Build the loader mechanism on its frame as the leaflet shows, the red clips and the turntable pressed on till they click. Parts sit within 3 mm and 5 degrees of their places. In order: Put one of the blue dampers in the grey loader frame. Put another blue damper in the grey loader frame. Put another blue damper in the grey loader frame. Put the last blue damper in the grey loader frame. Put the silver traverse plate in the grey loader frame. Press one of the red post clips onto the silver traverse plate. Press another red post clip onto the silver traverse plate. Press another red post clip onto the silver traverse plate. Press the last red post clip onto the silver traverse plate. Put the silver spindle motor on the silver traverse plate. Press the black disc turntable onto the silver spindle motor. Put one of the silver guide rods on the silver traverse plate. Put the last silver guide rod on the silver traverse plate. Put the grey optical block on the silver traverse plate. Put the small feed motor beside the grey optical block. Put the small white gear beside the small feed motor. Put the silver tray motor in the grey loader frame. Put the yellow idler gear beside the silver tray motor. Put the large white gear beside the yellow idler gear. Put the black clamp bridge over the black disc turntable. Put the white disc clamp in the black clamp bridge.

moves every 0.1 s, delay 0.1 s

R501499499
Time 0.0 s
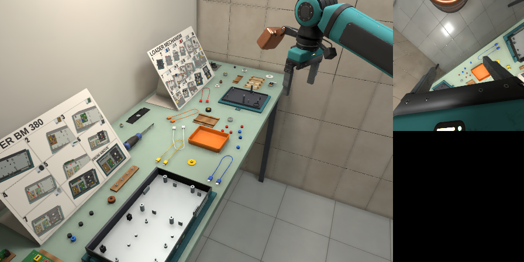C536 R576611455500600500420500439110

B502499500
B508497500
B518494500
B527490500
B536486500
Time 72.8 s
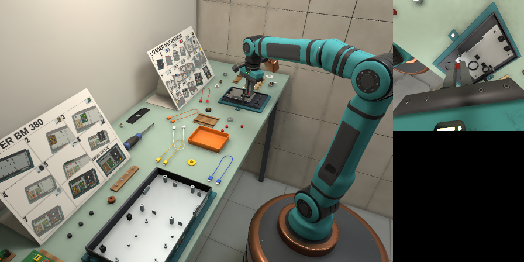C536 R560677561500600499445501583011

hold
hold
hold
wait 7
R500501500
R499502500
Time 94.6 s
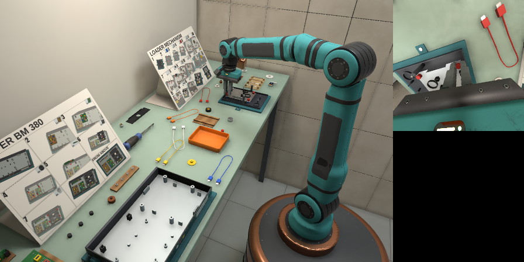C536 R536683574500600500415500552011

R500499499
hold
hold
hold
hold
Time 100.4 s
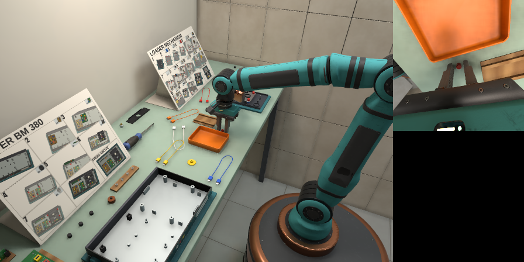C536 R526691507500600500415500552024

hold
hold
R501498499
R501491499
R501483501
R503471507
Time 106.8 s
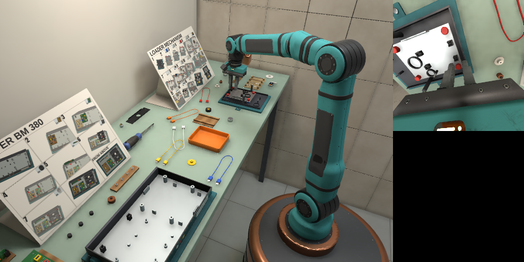C536 R544684591500600500415500552019

R497481473
R493485452
R490489436
R488492424
R488494419
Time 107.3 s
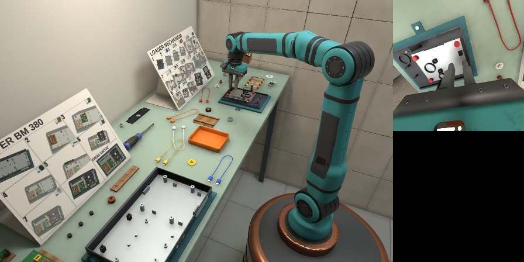C536 R543679580500600500415500552019

R488494417
R487494417
R488495418
R488496421
R490500431
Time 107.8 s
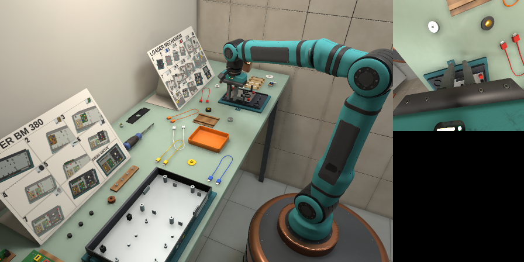C536 R538677549500600501415500552019

R492503443
R495508462
R497511478
R499510491
hold
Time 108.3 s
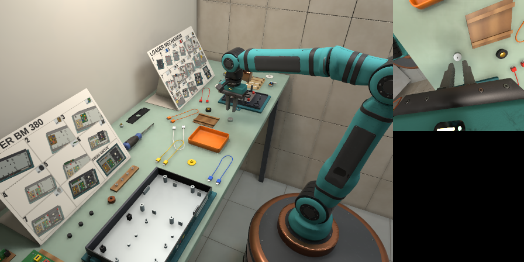C536 R535678529500600501415500552019

hold
R501500499
hold
hold
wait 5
R500505500500500500517
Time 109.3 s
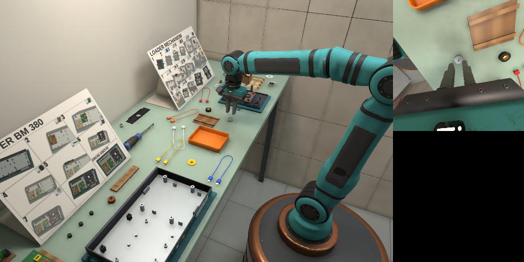C536 R535680528500600500415500552019

R500512500
R501520501
R501524500
R501521500
R501516500
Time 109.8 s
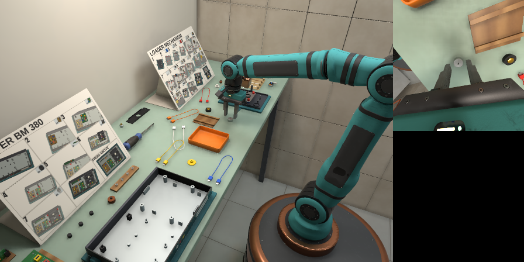C536 R535686528501600500415500552036

R501509499
hold
hold
hold
R500499500500500500482
hold
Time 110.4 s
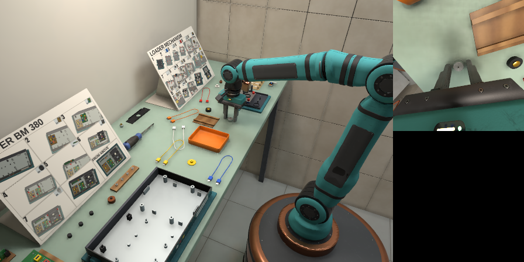C536 R535690528500600500415500552036

hold
hold
R501498499
R501492499500499501494
R501483500500497501500
R502465502500489501500
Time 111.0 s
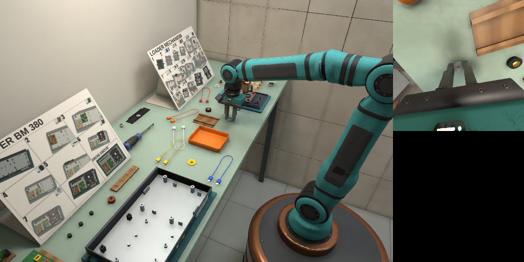C536 R535689528500600500415500552023

R504451506500479500500
R509447514500471500500
R515453523500466500500
R522468535500462500500
R527482544500459500500
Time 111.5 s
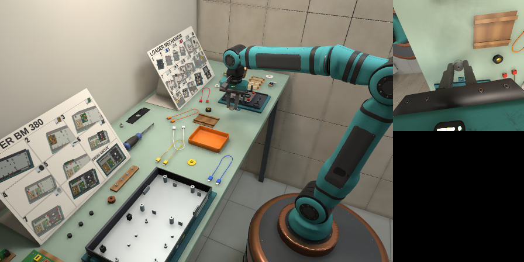C536 R537674532500600500404500528023

R531492551501456500500
R533497554501454500500
R534499556501453500500
R534500557501453500500
R534502556501455499500
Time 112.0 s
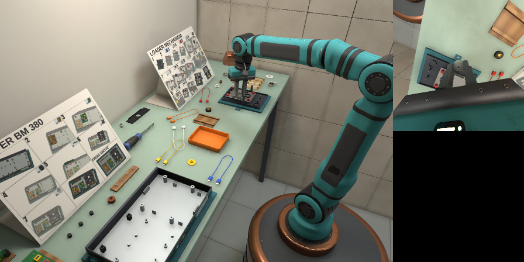C536 R548669551499600499404499471023

R533504554501459499500
R528514544501465499500
R521524533500471500500
R513528520500480500500
R506525509500488500500
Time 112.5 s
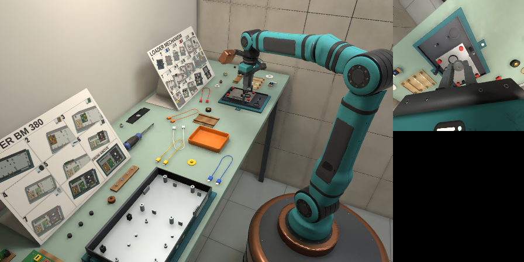C536 R559673570500600500432500426023

R503516503
hold
R500502499501499500500
hold
R500499499
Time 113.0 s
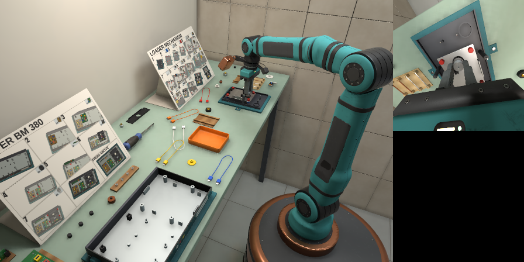C536 R560680573500600500440500420023

hold
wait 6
R501500499
R501501499
R501502499
R501503499
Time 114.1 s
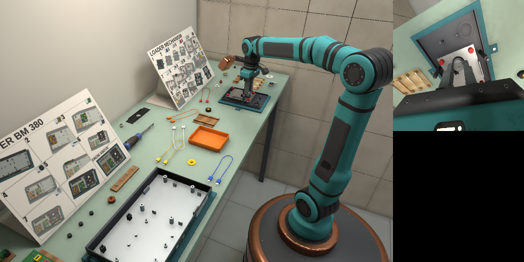C536 R560680573500600500441500420023

R501504499
R501505499
R501506499
R501506499
hold
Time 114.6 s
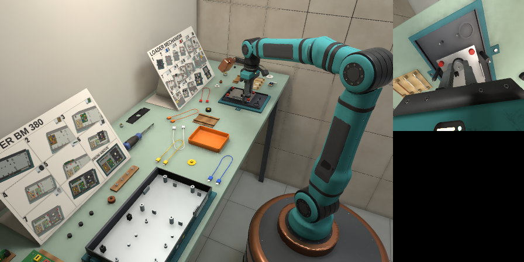C536 R560682573500600500441500420023

hold
hold
R500500499500500500514
R500500499500500500508
hold
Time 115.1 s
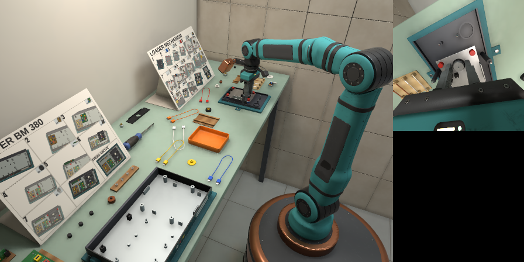C536 R561683573500600500441500420037

hold
R500497499
R500491499
R499483499
R491476495
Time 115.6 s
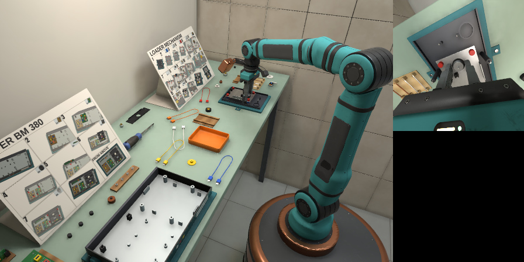C536 R560682573500600500441500420031

R479474489
R459479480
R441486473
R428494466
R422497464
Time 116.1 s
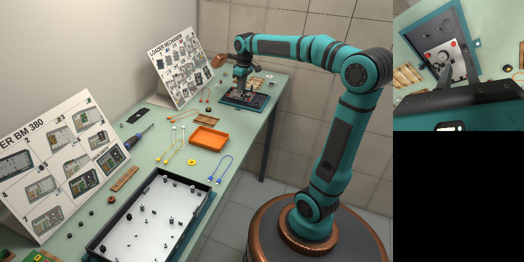C536 R548675567500600500441501420031

R420498462
R421499462
R429504466
R441509472
R461514481
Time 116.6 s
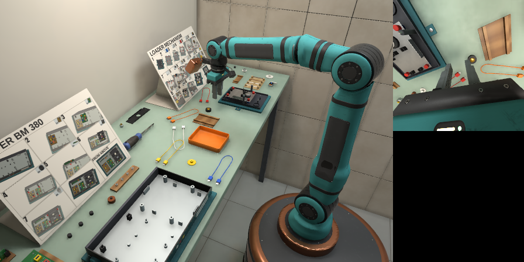C536 R519675553501600501441501419031

R478517489
R491513495
hold
hold
hold
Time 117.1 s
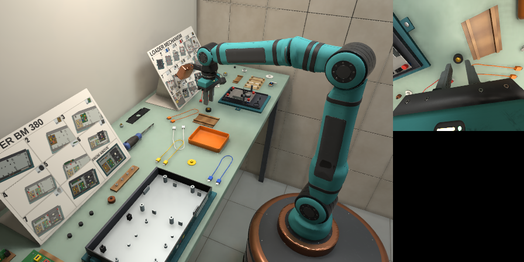C536 R511680549500600500441500420031

hold
hold
hold
R501499500
R502499500
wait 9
R501506500500500500509
R501514500
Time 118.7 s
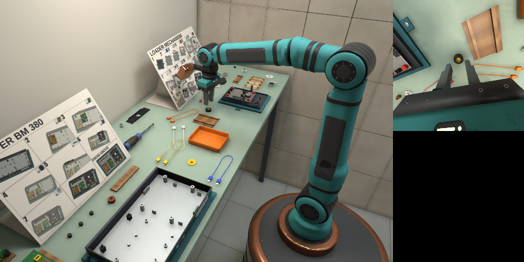C536 R511680549500600500441500420031

R501522500
R500526499
R500523499
R501518499
R501510500
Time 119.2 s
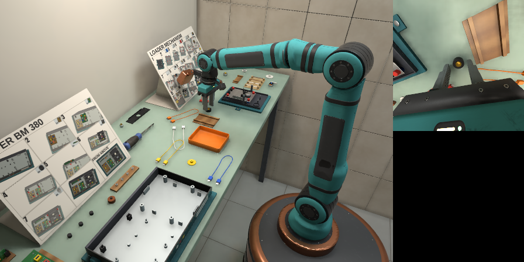C536 R511688549500600500441500420040

hold
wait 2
R501499499
hold
R501499499500500500476
hold
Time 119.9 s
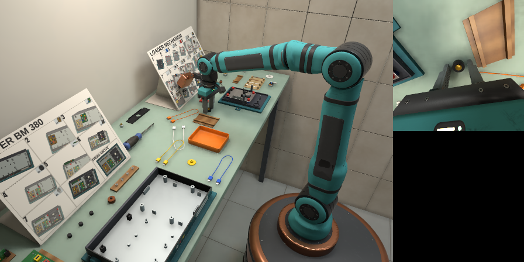C536 R511691549500600500441500420040

hold
hold
R501498500
R501492500
R501483500
R505468501
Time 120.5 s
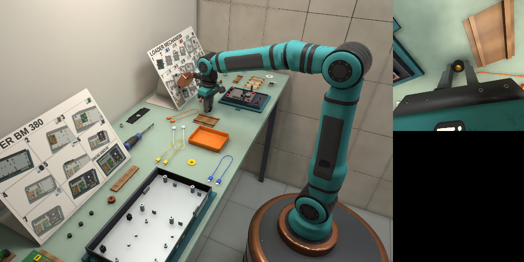C536 R511690549500600500441500420027

R511457504
R523458510
R536467516
R551479523
R564487528
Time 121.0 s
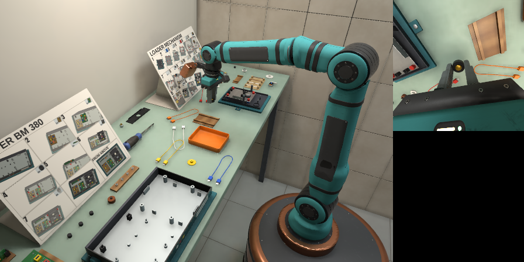C536 R516678552500600500441500419027

R572491532500500500500
R575492533
R574493533
R571496531
R562500527
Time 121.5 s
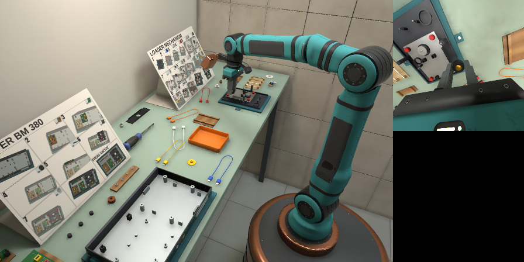C536 R542674564499600499441499420027

R550504522
R533509514
R519511508
R508509503
hold
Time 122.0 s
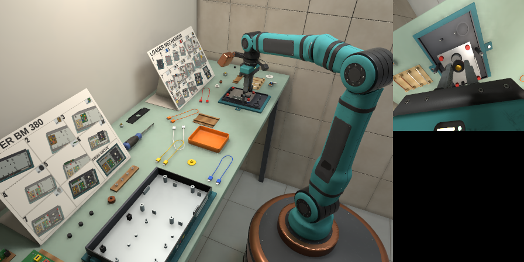C536 R560675573500600500441499420027

hold
R500500499
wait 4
R500499498
hold
hold
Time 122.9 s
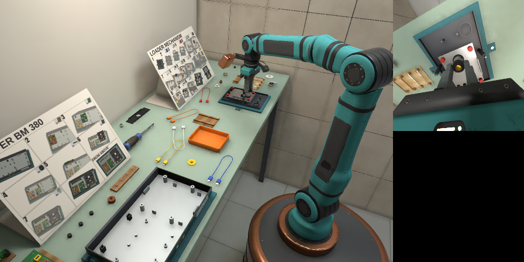C536 R560677573500600500441500420027

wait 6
R501500499
R502502499
R502504499
R502505499
R501506499
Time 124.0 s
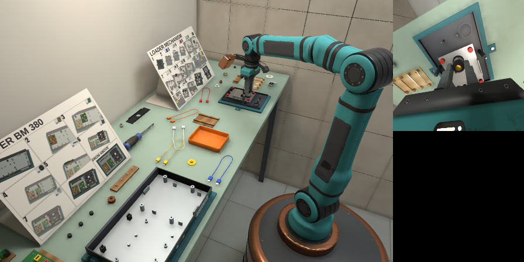C536 R560678573500600500441500419027

R501506499
R501507499
R501507499
R501506499
hold
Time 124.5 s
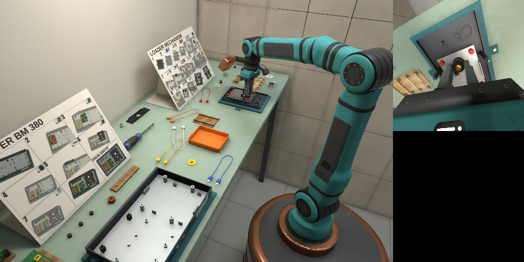C536 R561681573500600500441500419027

hold
R501500499
hold
R501499499
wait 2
R501499499500500500514
R501499499500500500508
hold
